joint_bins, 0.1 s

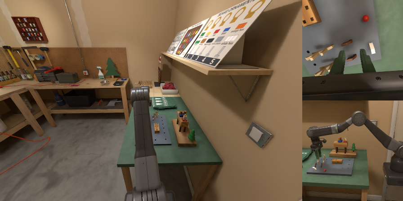R joints -8 61 37 1 86 18, 752 35 127, -7 0 -100, 17 99 -1, 31. Torso joints 483. Base. Camera -75 -1 693, 88 -2 -47, -2 -100 0

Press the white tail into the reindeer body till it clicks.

124 135 120 128 130 120 72 128 128 128 128
